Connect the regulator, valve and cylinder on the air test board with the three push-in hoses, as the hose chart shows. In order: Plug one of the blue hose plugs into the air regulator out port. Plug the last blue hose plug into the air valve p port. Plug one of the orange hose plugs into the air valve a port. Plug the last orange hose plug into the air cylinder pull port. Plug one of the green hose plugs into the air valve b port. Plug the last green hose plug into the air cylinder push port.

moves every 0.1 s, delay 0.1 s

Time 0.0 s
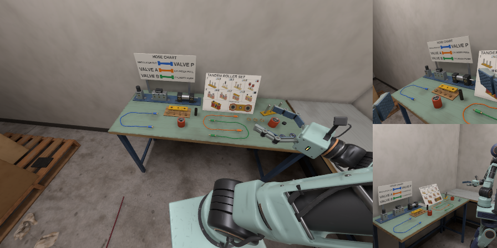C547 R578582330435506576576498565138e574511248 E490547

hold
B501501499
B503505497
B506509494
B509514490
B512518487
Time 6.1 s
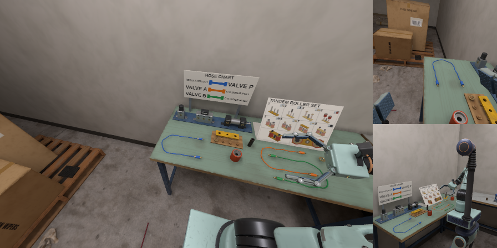C545 R594604308412535531515460590138e603524239 E514545

R489523516505472489500e509513541
R489524519506471489500e506514544
R490526521506470489500e503514546
R489527523507469489500e499515548
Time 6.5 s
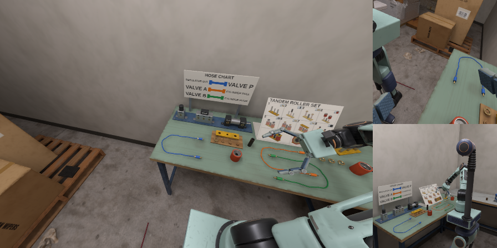C545 R590613314412547500475454585138e607530257 E514545

R489526525507470490500e494515549
R489526527506470490500e489516549
R489525529506470490500e485516549
R487525532507469491500e480517549
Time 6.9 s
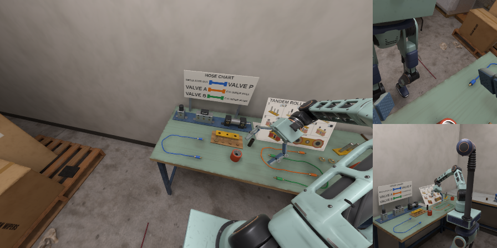C545 R585626327431563463429455554138e606538279 E514545

R485524533507469492500e475517547
R482523534506469492500e471517546
R479522537506470492500e467517544
R477521537506470492500
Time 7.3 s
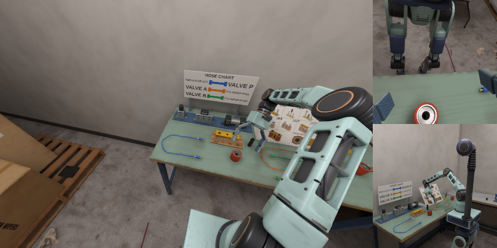C545 R578637341462573444409461512138e595546300 E514545

R475519536506471493500
R472518536506472493500
R469516536505473493500
R467514534505474493500
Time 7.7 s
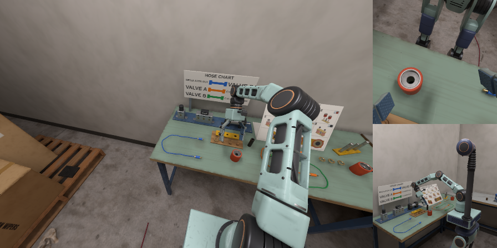C545 R567645357495580440409471469138e578555316 E514545

R465513532504475494500
R464511529504476494500
R463510527504477494500
R462508525504478494500e457515510
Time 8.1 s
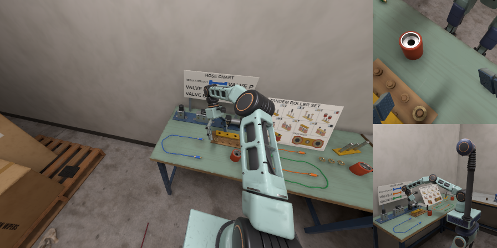C545 R552650371524582448425481436138e558562326 E514545

R462507522504480494500e459514507
R463505520503481494500e460513503
R464503517503482494500e462512502
R466503514503484495500
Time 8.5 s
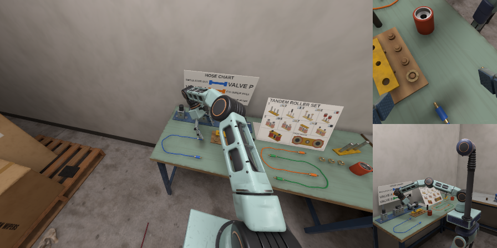C545 R535653380545581462446490416138e539569330 E514545

R467503512503485496500
R470502510502487496500
R472501508502488496500
R476501506502490496500
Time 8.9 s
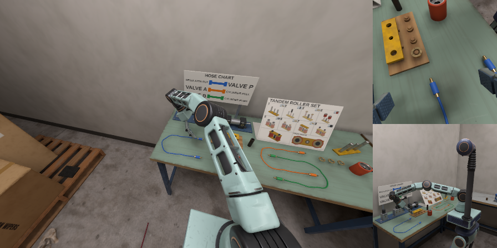C545 R521654385557578475465496406138e524574329 E514545

R480501504502492497500e484508498
R483500504501494498500
R486500503501495499500
R491500501501496499500
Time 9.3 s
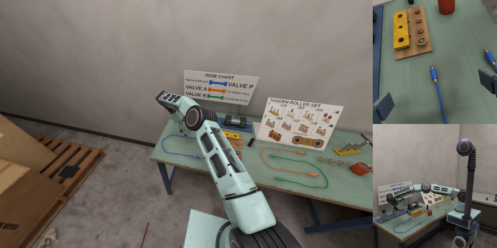C545 R513654387563576484476499403138e516577328 E514545

R495500500
R498500501500499499500
hold
hold
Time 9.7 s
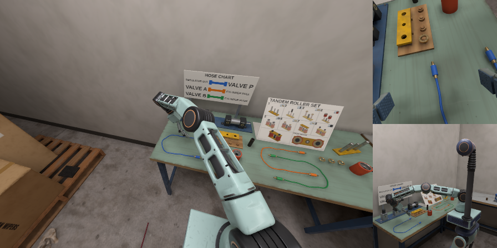C545 R511654388564575486479500402138e513578327 E514545

hold
R501501499500500500494
R503502499500500500477
R505504499
R507505500500500501461
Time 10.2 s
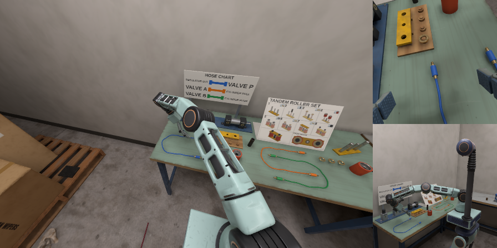C545 R511654387565575486479500402135e514577327 E514545

R509507499
R511508498500500500463
R512509498
R512509499500500500460
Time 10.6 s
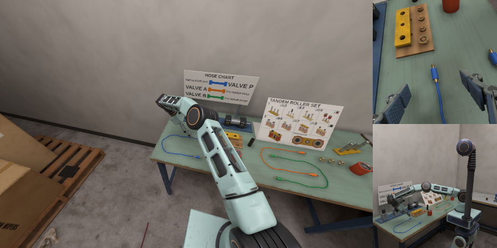C545 R515657387564575486479500402085e517576328 E514545

R511510499
R511511499500499501475
R511513498
R510514498
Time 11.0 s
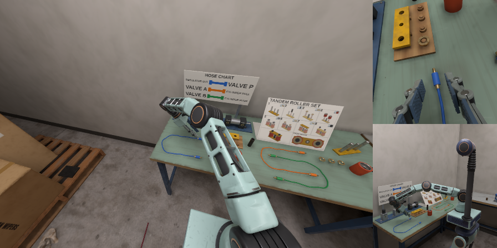C545 R519661386564575487479500402039e521575329 E514545

R507514499
R505512499
R503508499
R502505500
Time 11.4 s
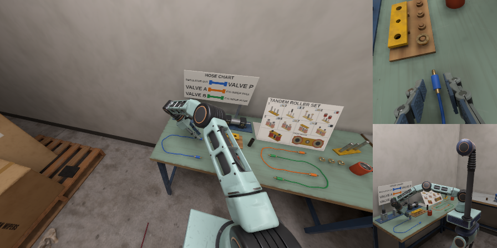C545 R524667386564576487480500402035e524576329 E514545

hold
hold
R500500500
hold
hold
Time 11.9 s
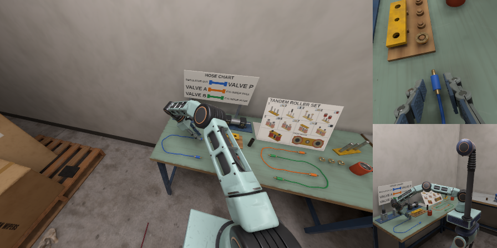C545 R524669386564576487480500402035e524576330 E514545

R501502500500500499500
R502504500
R501505500
R500505500
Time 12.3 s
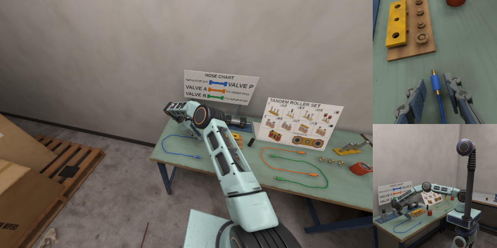C545 R525670386564575487480500402035e524577330 E514545

R500506500
R500506500
R500505500
R500504500
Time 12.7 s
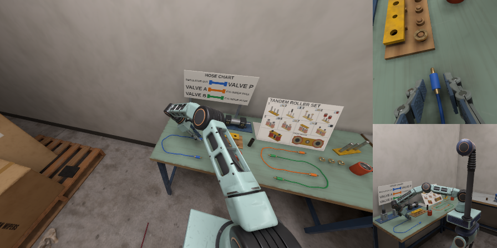C545 R525672386564575487480500402035e523579330 E514545

R500505500
R500505501
R500500500500500500497
hold
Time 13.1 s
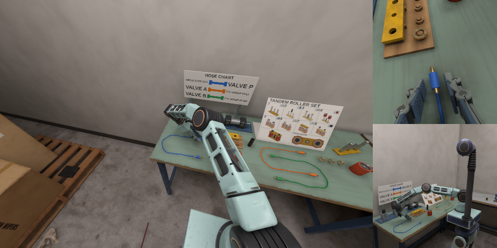C545 R524673386565575487480500402035e523580330 E514545

hold
hold
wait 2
R500501501
R500501501500500500490
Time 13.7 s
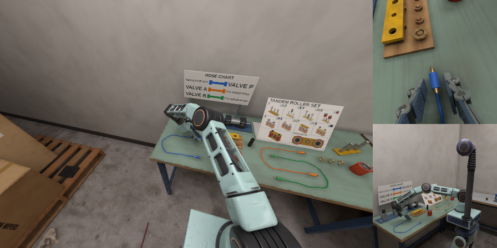C545 R525673386565575487480500402032e523580330 E514545

R500502501500500500490
R500502500500500500490
R500501500500500500478
hold
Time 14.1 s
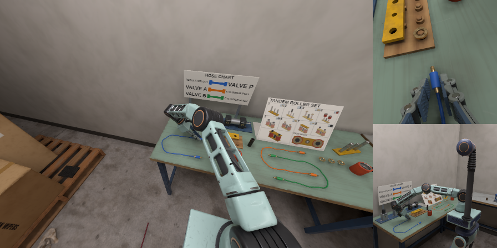C545 R524673386565575487480500402019e522580330 E514545

hold
hold
hold
hold
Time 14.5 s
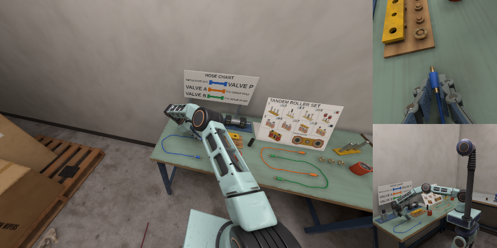C545 R525673386565575487480500402014e522581330 E514545

hold
R500496500
R500491500
R501481501500498500500
R501473503500495500500
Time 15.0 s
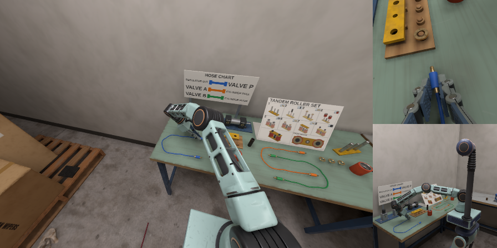C545 R525672386565575487480500402014e523579330 E514545

R500465507500491500500
R500461510499485500500
R500461514499479500500
R498462517500475500500e513461488
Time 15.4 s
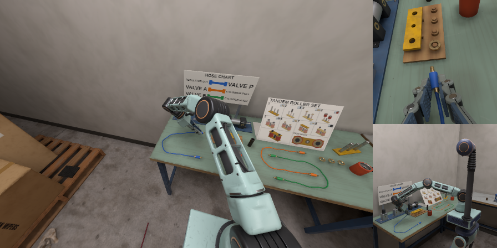C545 R525658389566575496495500400014e525566327 E514545

R492467520500473500500
R486474522500472500500
R478483523500472500500
R471489524500472500500
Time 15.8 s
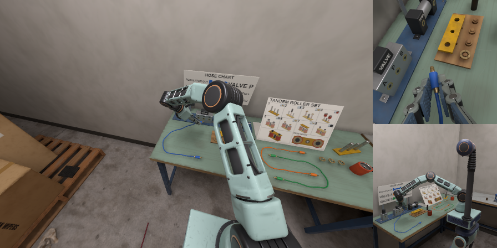C545 R521643397562575522534500406014e529551322 E514545

R465494525500471500500
R463497525500471500500
R462502523500471501500e505499501
R462505522500472501500
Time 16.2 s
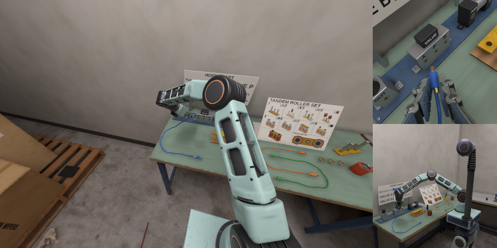C545 R507640408547575546570499429014e529547320 E514545

R465511520500473501500
R468517517500475501500
R476522514500481501500
R484525512500486501500
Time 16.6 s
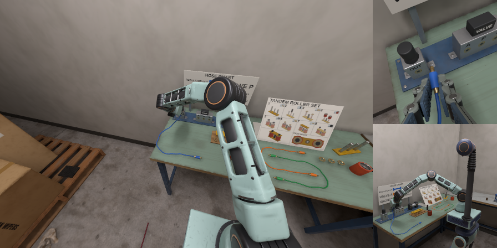C545 R492644417526576560592499462014e530549322 E514545

R491529509500492501500
R498529506501497500500e499519508
R500527505501499500500
R501522503
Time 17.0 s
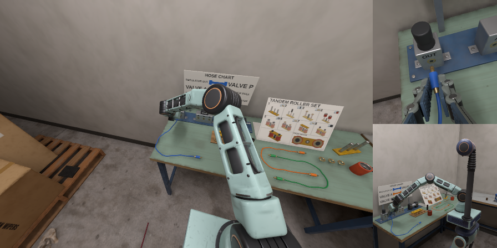C545 R487656421517576563597499475014e530557325 E514545

R501515502
R500509501
hold
R500501500
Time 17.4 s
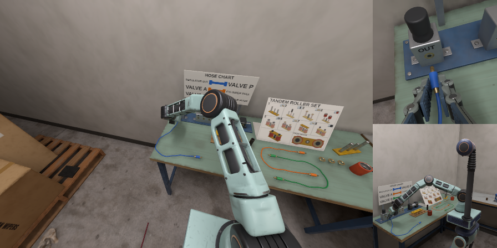C545 R488663422517575564597500475014e529562327 E514545

hold
hold
R501500503
R502499506
R503499507
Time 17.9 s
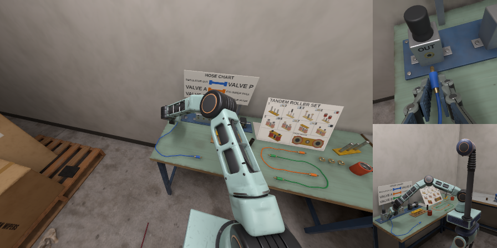C545 R488663423517575564597500475014e529562327 E514545

R502499507
R502499507
R502499507501499501500
R502499507
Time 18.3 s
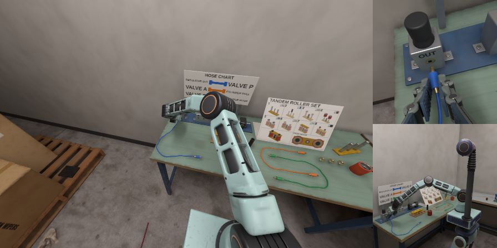C545 R489663426517576563597500475014e529564327 E514545

R502500506
R501500506
R501500506
R503499508
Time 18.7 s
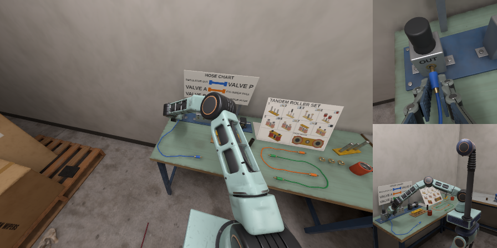C545 R490663429516575564597501476014e529565328 E514545

R505499510
R507498513501500499500
R509498517503500499500
R510497517
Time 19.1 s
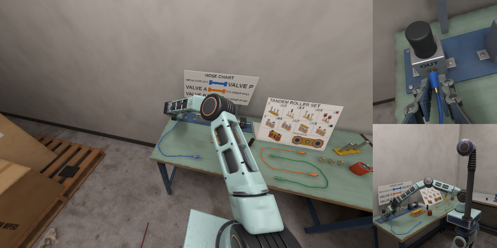C545 R490663431515576563597500476014e529567329 E514545

R511496520
R512495522504501499500
R513495523
R513494524504501499500
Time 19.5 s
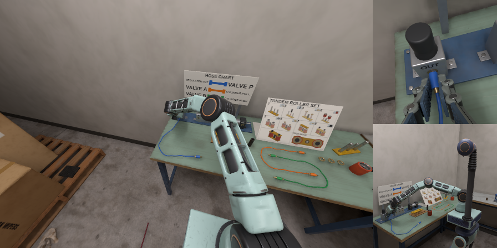C545 R491662432515577562597501476014e530568330 E514545

R513492523503501499500
R513493521
R514495521508501498500
R514496520510501497500
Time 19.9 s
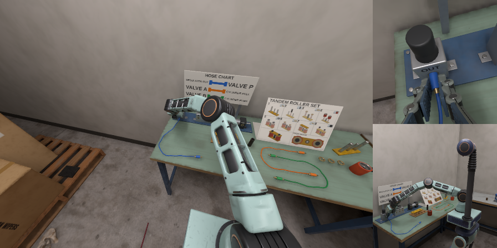C545 R491662433514578561597500476014e530569330 E514545

R513498518509501497500
R510498514505501498500
R507498510502501499500e503503501
R503498504500501500500
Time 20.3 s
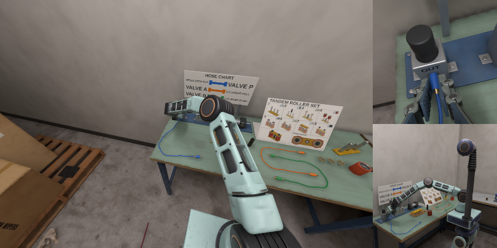C545 R491663433515574565597501477014e529567329 E514545

R500499499498501500500
R499499498
R499499497
hold
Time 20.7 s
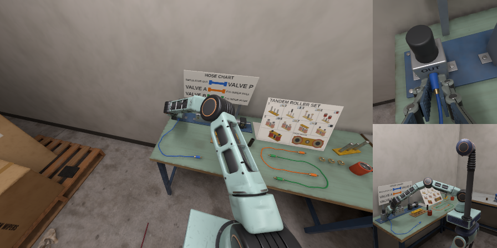C545 R490663432515576563597500476014e529568328 E514545

hold
R499499498
R499499498
R499499499
R499499500500500500510
R499499500500500500507
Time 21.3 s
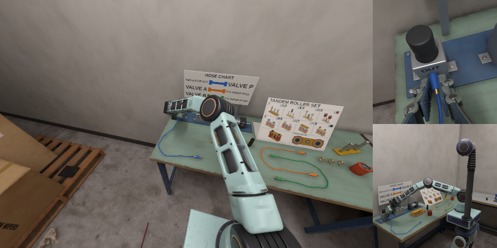C545 R490663432516576563597500476014e529568329 E514545

R499499501500500500514
R500499501
R500498499500500500509
R500493497
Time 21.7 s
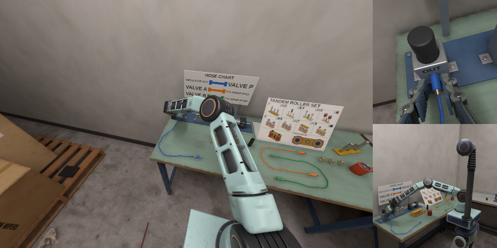C545 R490662433516576563597500476029e529568329 E514545

R499487495
R498481491499501500500
R498478487499502500505
R500477481500505500500
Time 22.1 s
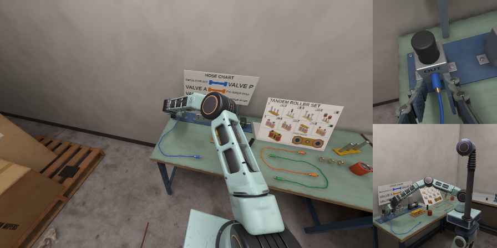C545 R490657430516576563597500475030e530563327 E514545

R502481475500510500508
R505489467500515500500e493484492
R506496461500520500508e490489493
R508501455499524499500
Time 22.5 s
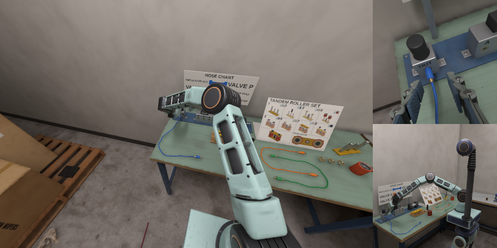C545 R490649420524576561593501463044e529554323 E514545

R510505452499527499500
R510507449499529500500
R510506450500528500500
R510506450499528499500
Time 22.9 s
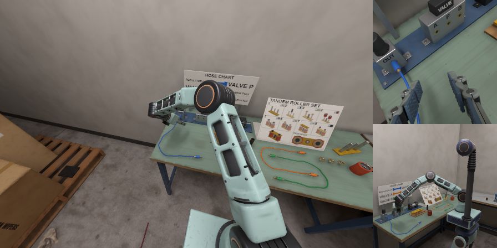C545 R494650399544576548572501431049e522551321 E514545

R510506450499529499500e490506500
R509507449499529499500e493507501
R510507449499528499500
R509506450499527500500
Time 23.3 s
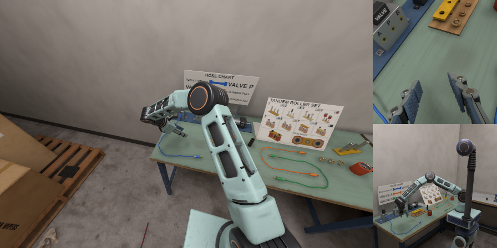C545 R498653378560576526539501408049e518551320 E514545

R508506453499527500500
R507505460499523500500
R505505467499519500500
R503503477499513500500
